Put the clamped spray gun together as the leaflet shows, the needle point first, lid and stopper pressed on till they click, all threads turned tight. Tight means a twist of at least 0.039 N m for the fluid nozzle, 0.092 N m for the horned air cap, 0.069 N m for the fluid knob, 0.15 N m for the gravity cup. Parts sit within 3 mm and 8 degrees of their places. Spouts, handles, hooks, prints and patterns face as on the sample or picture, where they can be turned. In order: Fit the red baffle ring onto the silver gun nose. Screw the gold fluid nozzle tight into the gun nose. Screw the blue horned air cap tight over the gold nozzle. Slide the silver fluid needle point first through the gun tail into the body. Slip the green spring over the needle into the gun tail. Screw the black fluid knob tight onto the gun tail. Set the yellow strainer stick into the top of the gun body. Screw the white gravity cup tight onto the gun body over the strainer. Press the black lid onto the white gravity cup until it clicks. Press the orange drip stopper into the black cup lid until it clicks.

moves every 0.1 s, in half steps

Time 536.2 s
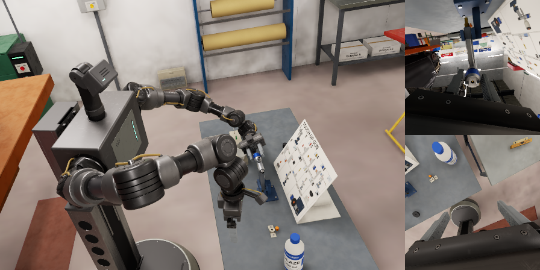C537 R500724431500600500483500401110e447643401 L529770556511499401592461511040e460737638

L500500500511500410500
L499500499513500386500
L499500499512500379500
L500500500512500379500
L500500500513500377500
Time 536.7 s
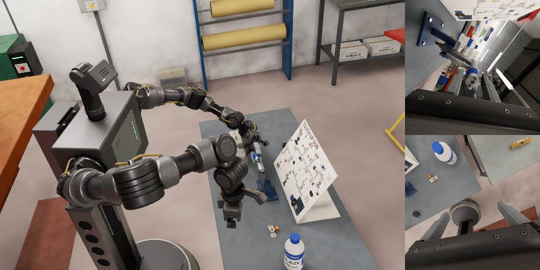C537 R500724431500600500483500401110e447643401 L529770556511499401519402503040e461733639

L500500500513498377500
L500498500513498380500
L500500500513498380500
L500498500512500379500
L500502500513500380500
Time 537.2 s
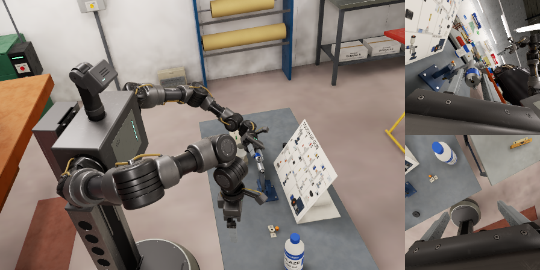C537 R500724431500600500483500401110e447643401 L529770556511500401425435492040e463730639

L500500500513500380500
L499500499513500380500
L499500499513500380500e519488488
L500498500512500387500
L500498500510500403500
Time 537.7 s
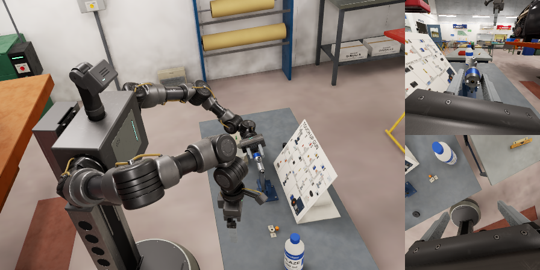C537 R500724431500600500483500401110e447643401 L529770556511500401405529489040e467727637

L499500499506500439500
hold
L500500500
L500500500500500500484
hold
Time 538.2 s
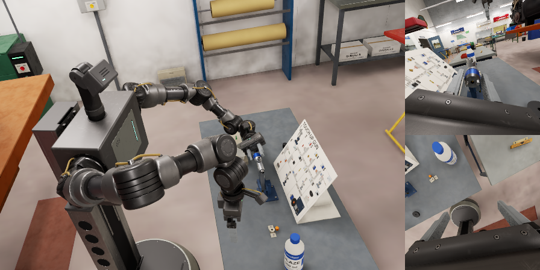C537 R500724431500600500483500401110e447643401 L529770556511500401412547490039e468727636

hold
hold
L500500500500500508500
L500500500494500547500
L500500500490500589500
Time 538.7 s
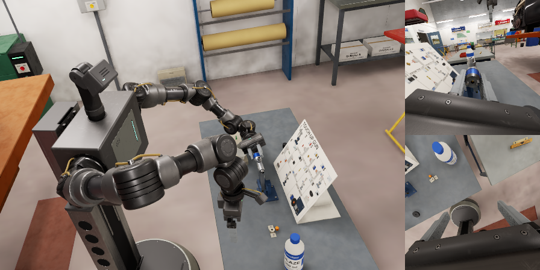C537 R500724431500600500483500401110e447643401 L529770556511500401405529489030e468727636

L500500500488500616500
L500500500487500623500
L500500500485500621500
L500500500487500623500
L500500500488500621500
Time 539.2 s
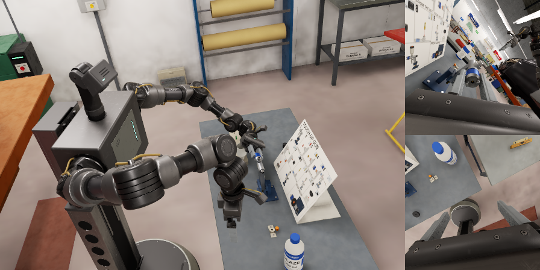C537 R500724431500600500483500401110e447643401 L529770556511500401428431492030e464729639

L500500500487502620500
L500500500485502621500
L500500500487500623500
L500500500487500623500
L500500500487500620500
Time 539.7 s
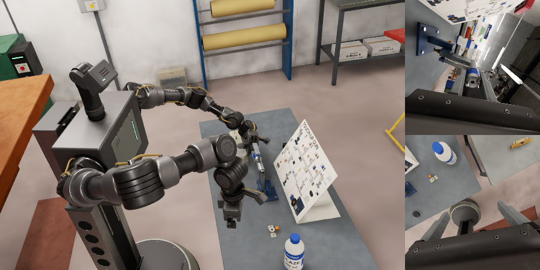C537 R500724431500600500483500401110e447643401 L529770556511500401523403503030e461733639

L500500500487502623500
L500500500487502620500
L500500500488500610500
L500500500490500597500
L500500500494500561500
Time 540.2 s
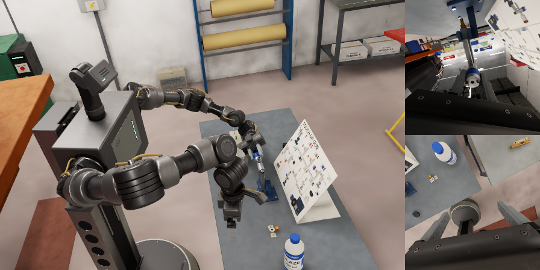C537 R500724431500600500483500401110e447643401 L529770556511500401591460511030e460737638

L500500500496500525500
hold
hold
L500500500501500499510
hold
hold
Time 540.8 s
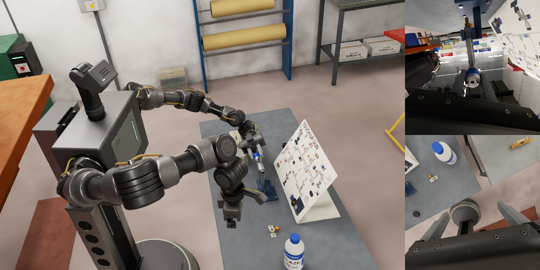C537 R500724431500600500483500401110e447643401 L529770556511500401593465511034e459737638

hold
L500498500502500493500
L500500500504500455500
L500500500510500411500
L500500500512500384500
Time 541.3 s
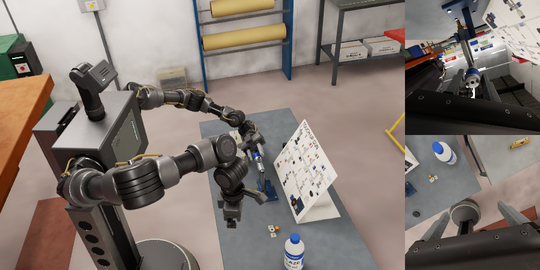C537 R500724431500600500483500401110e447643401 L529770556511500401579440509040e460736638

L500498500513500377500
L499500499512500379500
L499500499513500377500
L500500500513498380500e513480502
L500498500513498380500
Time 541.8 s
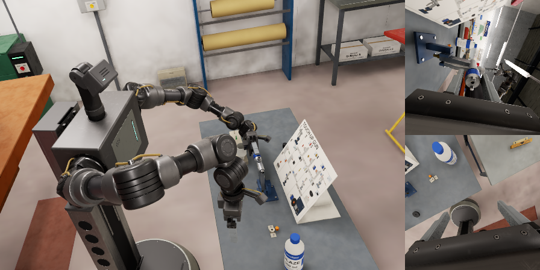C537 R500724431500600500483500401110e447643401 L529770556511500401487401499040e462732639

L499500501513500380500
L500500500513500380500
L500500500513500377500
L500500500513500377500
L500500500512500379500
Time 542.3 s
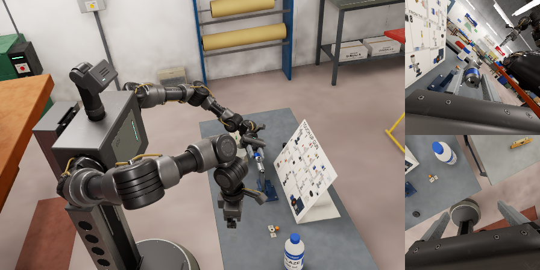C537 R500724431500600500483500401110e447643401 L529770556511500401409461490040e465728638

L500500500513500380500
L499500499512500390500
L500498497510500405500
L499500499506500442500
L500500500502500476500
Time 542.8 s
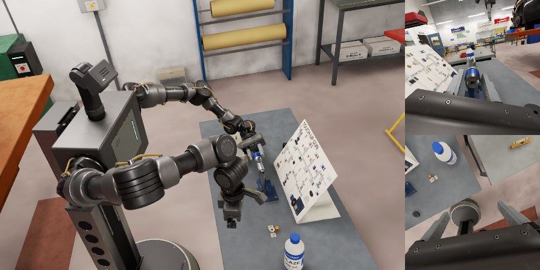C537 R500724431500600500483500401110e447643401 L529770556511500401410543490040e468726636

hold
L500500500500500500484
hold
hold
hold
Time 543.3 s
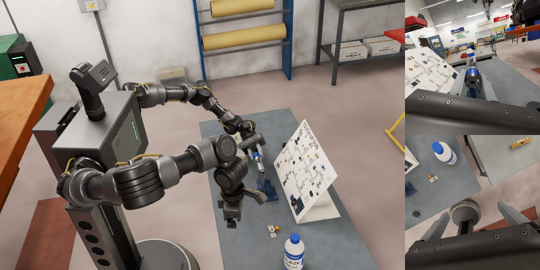C537 R500724431500600500483500401110e447643401 L529770556511500401411545490031e468727636

L500500500500500508500
L500500500494500547493
L500500500489500590504
L500500500488500616500
L500500500487500620500
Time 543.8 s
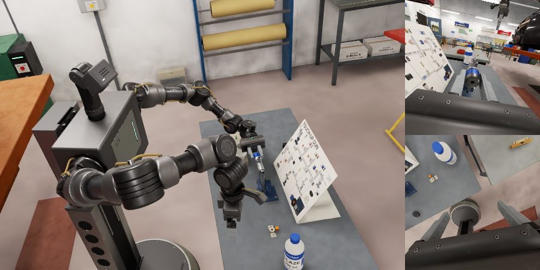C537 R500724431500600500483500401110e447643401 L529770556511500401401496489031e466728638

L500500500487500620500
L500500500487500623500
L500500500487500623500
L500500500487500620500
L500500500487502623500
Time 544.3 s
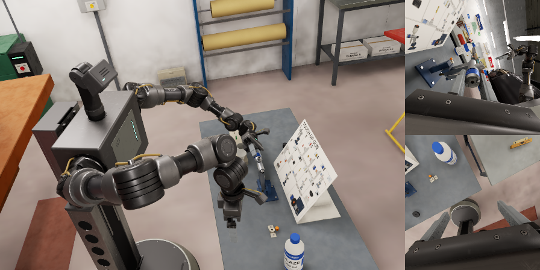C537 R500724431500600500483500401110e447643401 L529770556511500401453412495031e463731639

L500500500487502623500
L500500500487500620500
L500500500487500623500
L500500500487500623500
L500500500487500620500
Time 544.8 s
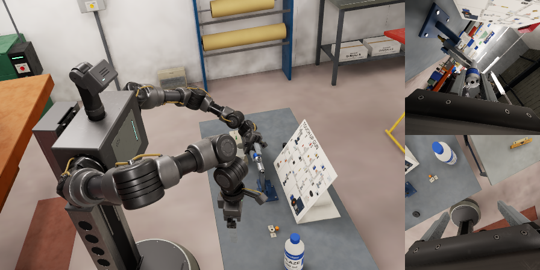C537 R500724431500600500483500401110e447643401 L529770556511500401553415506031e460734639

L500500500488502610500
L500500500490502595500
L500500500494500558500
L500500500498500524500
hold
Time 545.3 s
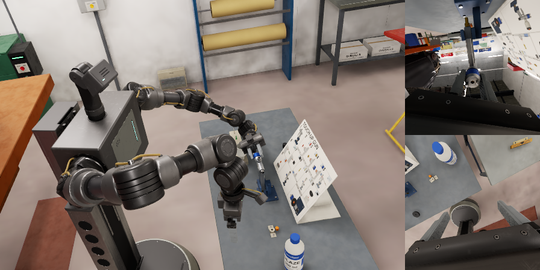C537 R500724431500600500483500401110e447643401 L529770556511500401593465511031e459737638

hold
L500500500500500500510
L500500500500500500509
hold
hold
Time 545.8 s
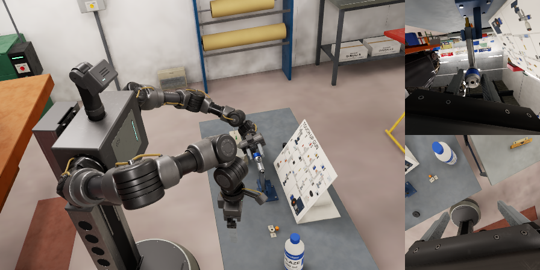C537 R500724431500600500483500401110e447643401 L529770556511500401593466511040e459737638

L500500500500500492500
L500500500506500453500
L500500500510500411500
L500498500512500384500
L499500499513500380500
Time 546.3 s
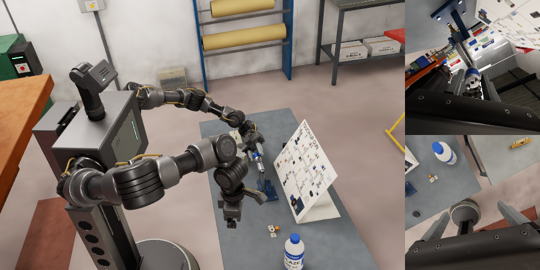C537 R500724431500600500483500401110e447643401 L529770556511499401565425508040e460735638

L499498499515498379500
L500500500513498377500e511480506
L500500500512500379500
L500500500512500379500
L500500500513500380500
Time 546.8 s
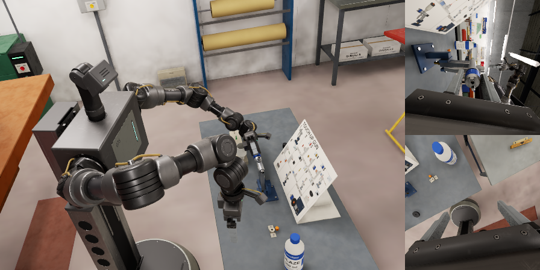C537 R500724431500600500483500401110e447643401 L529770556511499401468405497040e463731639

L500500500513500377500
L500500500512500379500
L499500499513500380500
L499500499513498380500
L500498500513498377500
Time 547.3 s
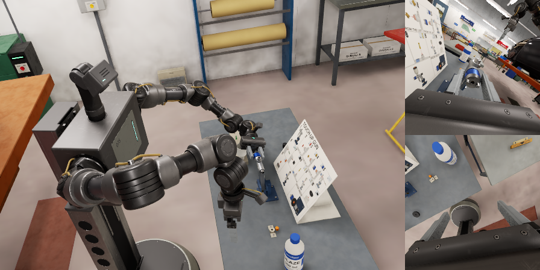C537 R500724431500600500483500401110e447643401 L529770556511500401402481489040e466728638

L500500500512500379500
L500500500512500379500
L500500500513500380500
L500500500512500387500
L500500500509500425500
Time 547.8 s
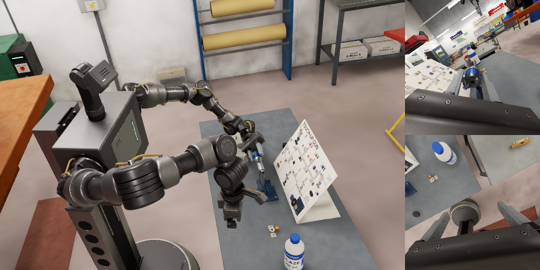C537 R500724431500600500483500401110e447643401 L530770556511500401433574492040e469726635

L499500499504500466500
hold
L500500500499500501485
hold
hold
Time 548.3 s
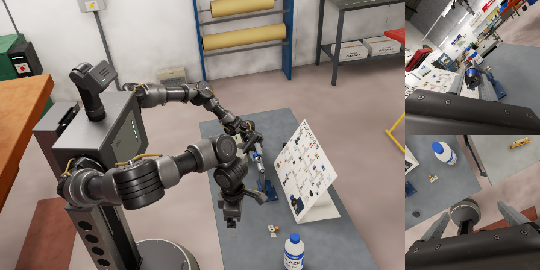C537 R500724431500600500483500401110e447643401 L529770556511499401445583493031e470726634

hold
L499500499500500508500
L499500499496500545493
L500500500490500589504
L500500500488502616500
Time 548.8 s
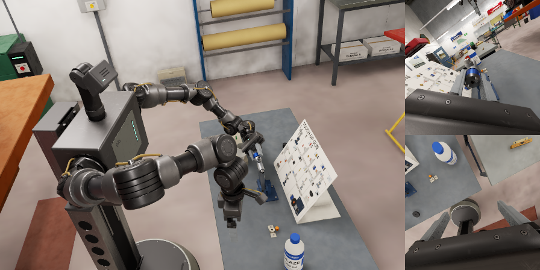C537 R500724431500600500483500401110e447643401 L529770556511499401423564491031e469727636

L500500500488502621500
L500500500487500620500
L500500500487500620500
L500500500488500621500
L500500500487500620500
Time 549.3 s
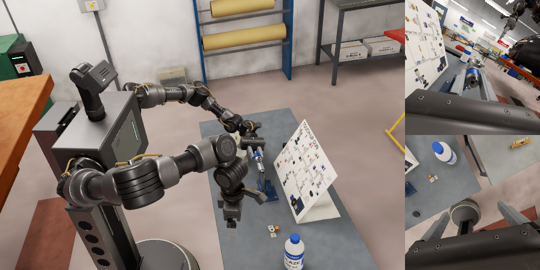C537 R500724431500600500483500401110e447643401 L529770556511500401407465489031e465729639

L500500500485502621500
L500500500487502620500
L500498500487500623500
L500498500488500621500
L500500503488500621500
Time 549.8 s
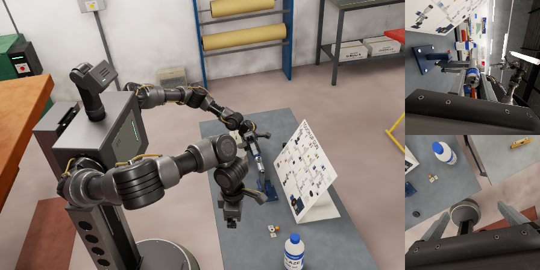C537 R500724431500600500483500401110e447643401 L529770556511500401484401499031e462732640

L500500503487502620500
L500500503487500620500
L500500503487500620500e496508498
L500500503488500621500
L501500501488502613500
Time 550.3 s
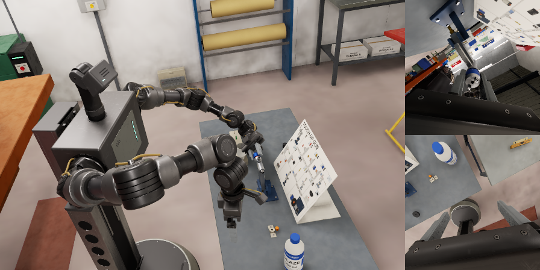C537 R500724431500600500483500401110e447643401 L529770557511500401577436509031e460735639

L500500500491500575500
L499498499496500531500
L499498499500500506500
hold
hold
hold
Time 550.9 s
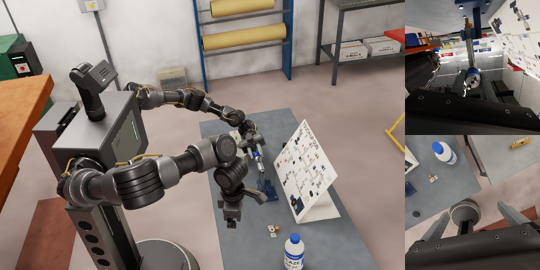C537 R500724431500600500483500401110e447643401 L529770557511500401593465511031e460736639

L500500500500500494500
L499500499500500492500
L500500497
L500500494500500497500
L500500492
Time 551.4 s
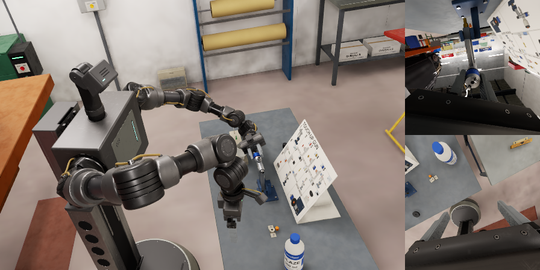C537 R500724431500600500483500401110e447643401 L529770556511500401592461511031e460736638

L500500492
L500500500
hold
hold
hold
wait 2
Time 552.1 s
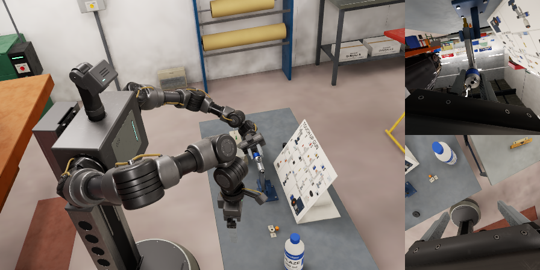C537 R500724431500600500483500401110e447643401 L529770556511499401592461511031e460736638

L500498500506500453500
L500498500511500407500
L499498499513500380500
L499500499513500380500
L500500500513500380500
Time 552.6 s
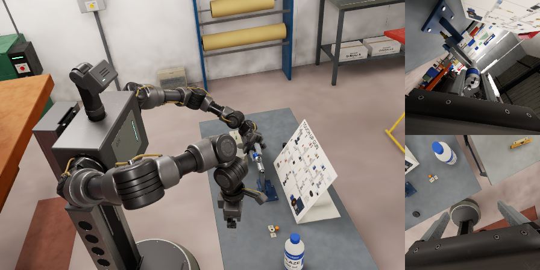C537 R500724431500600500483500401110e447643401 L529770556511500401544410505031e461733639

L500500500512500379500
L500500500512500379500
L500500500512500379500
L500500500512500379500
L500500500512500379500
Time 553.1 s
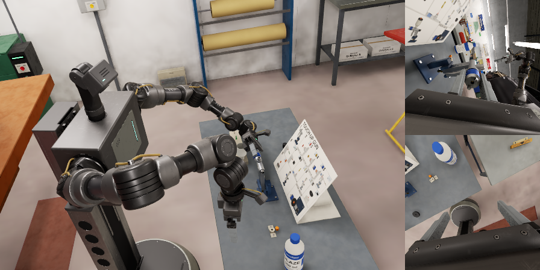C537 R500724431500600500483500401110e447643401 L529770556511500401445417494031e463730639

L500500500512500379500
L500500500512500379500
L500500500512500379500
L500500500512500379500
L500500500512500379500
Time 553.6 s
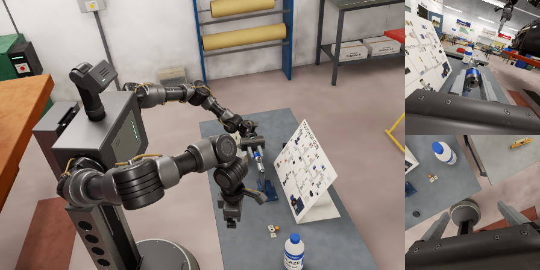C537 R500724431500600500483500401110e447643401 L529770556511500401401506489031e466727638

L500500500513500380500
L500500500512500384500
L500500500512500396500
L500500500508500432500
hold
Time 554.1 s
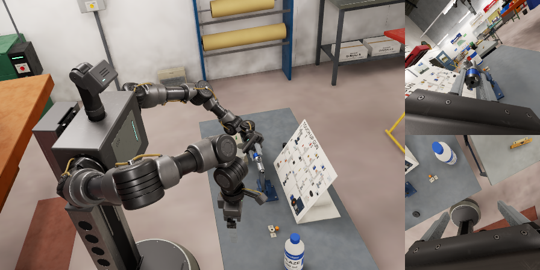C537 R500724431500600500483500401110e447643401 L529770556511500401443582493031e470726635

hold
L500500500500500500500
hold
hold
L500500500500500500510
L500500500500500500509
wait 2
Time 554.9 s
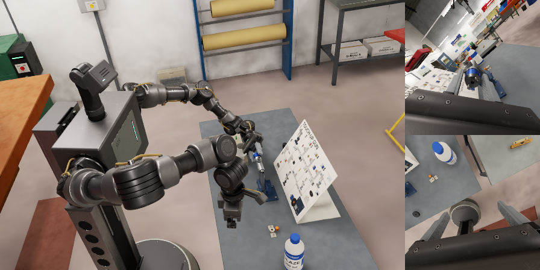C537 R500724431500600500483500401110e447643401 L529770556511500401445583494041e470726635

L500500500496500525500
L500500500492500571500
L500500500488500604500
L500498500488500618500
L499500501487500623500
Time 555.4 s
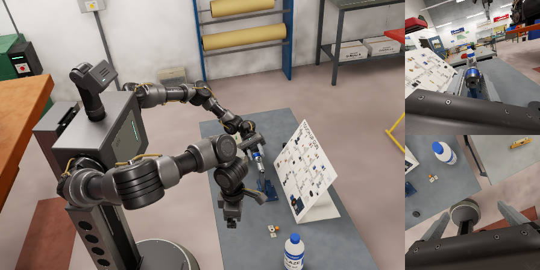C537 R500724431500600500483500401110e447643401 L530770556511500401408537489040e467727637

L500500500487500620500
L499500499485500621500
L500498500488500621500
L500500500487502623500
L500500500487500620500e494506503
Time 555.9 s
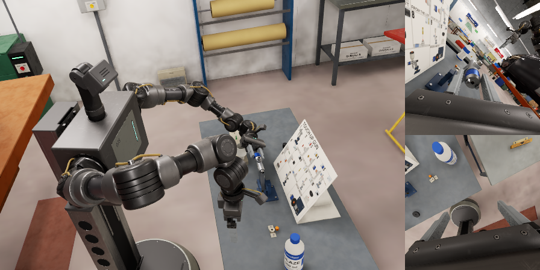C537 R500724431500600500483500401110e447643401 L529770556511500401422438492040e464730639

L499500499487500620500
L500500500487500623500
L500500500487500623500
L500500500488502621500
L500498500488502621500
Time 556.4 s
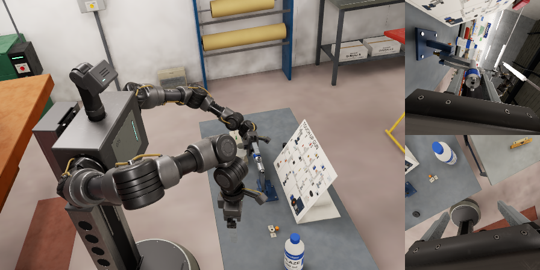C537 R500724431500600500483500401110e447643401 L529770556511500401515401502040e462732639

L500500500487500620500
L500500500487500620500
L499500499488500616500
L500498500492500587500
L499500499494500547500
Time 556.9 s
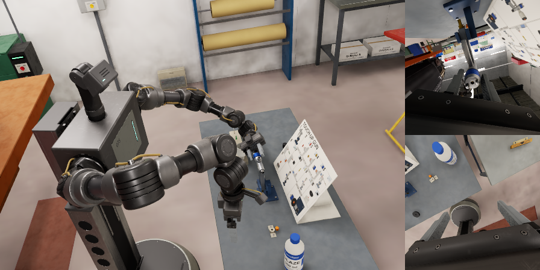C537 R500724431500600500483500401110e447643401 L529770556511500401589456510040e460736638

hold
hold
L500498500501500499485
hold
hold
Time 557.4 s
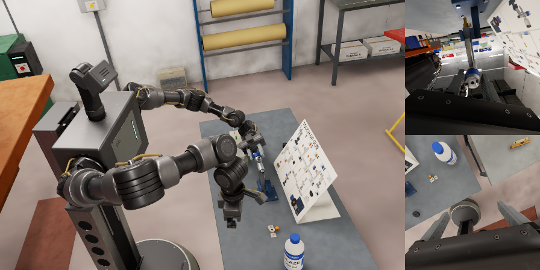C537 R500724431500600500483500401110e447643401 L529770556511500401592462510032e460736638

hold
hold
L500500500500500500493
L500500500501500475504
L500500500506500431500
L500500500512500396500
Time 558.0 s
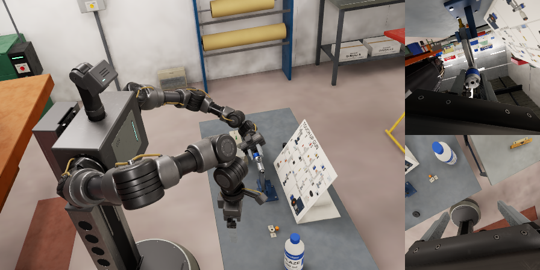C537 R500724431500600500483500401110e447643401 L529770556511500401583444510031e460736638

L500500500513500380500
L500500500513500377500
L500500500513500377500
L500500500512500379500
L500500500513500380500
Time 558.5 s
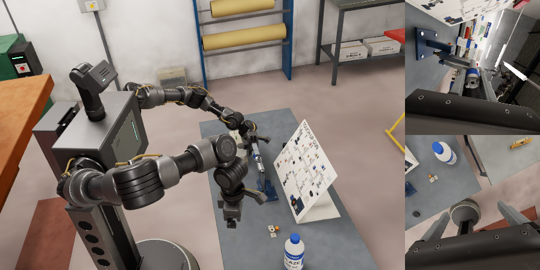C537 R500724431500600500483500401110e447643401 L529770556511500401494400499031e462732639

L500500500512500379500
L500500500512500379500
L500500500512500379500
L500500500512500379500
L500500500512500379500
